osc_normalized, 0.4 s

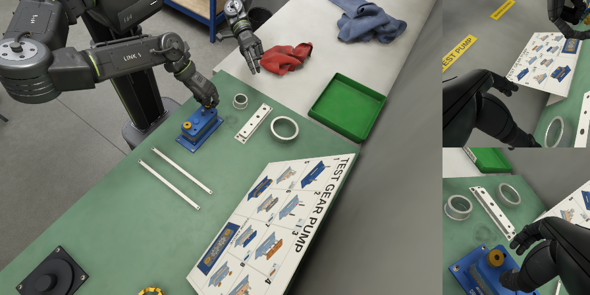R 478 -105 120, 0 0 -100, 96 26 0, 34, tips 12 16 104, 20 63 105, 5 62 105, -9 34 55, -19 33 49. L 540 72 165, 67 -20 -72, -47 64 -61, 80, tips 13 7 104, 20 -85 106, 5 -86 105, -9 -34 55, -19 -34 49. Base. Camera 779 -466 690, -25 40 -88, 80 59 4

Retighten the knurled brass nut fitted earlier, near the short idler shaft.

[0.002, -0.323, 0.007, 0.000, 0.000, 0.698, 0.14, 0.000, 0.000, 0.000, 0.000, 0.000, 0.000, 0.000, 0.000, 0.000, 0.000, 0.000, 0.000, 0.001, 0.000, 0.006, -0.001, -0.002, 0.001, 0.000, 0.000, 0.000, -0.97, 0.000, 0.000, 0.000, 0.000, 0.000, 0.000, 0.000, 0.000, 0.000, 0.000, 0.000, 0.000, 0.000, 0.000, 0.000, 0.000, 0.000, 0.000]
